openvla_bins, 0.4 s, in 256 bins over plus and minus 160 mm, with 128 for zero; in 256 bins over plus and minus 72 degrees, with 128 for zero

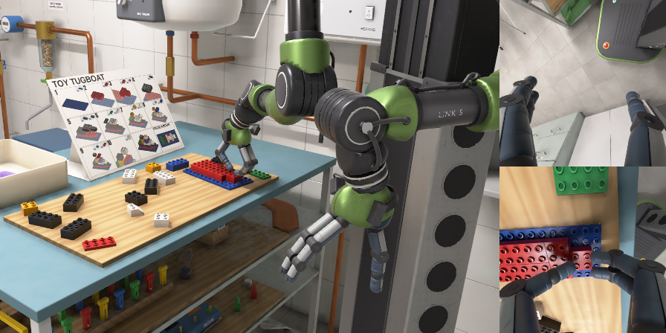R -42 19 1442, -5 94 32, 76 25 -61, 18, tips 0 -18 127, 12 18 130, -12 18 129. L 124 159 755, -31 92 23, 91 22 36, 126, tips 0 75 145, 12 -74 147, -12 -74 147. Base. Camera 529, 5 -94 -32

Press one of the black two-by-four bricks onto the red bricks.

77 126 98 129 108 121 42 128 127 129 128 128 128 128 128 129 128 128 128 128 128 128 255 128 128 128 128 128 128 128 128 128 128 128 128
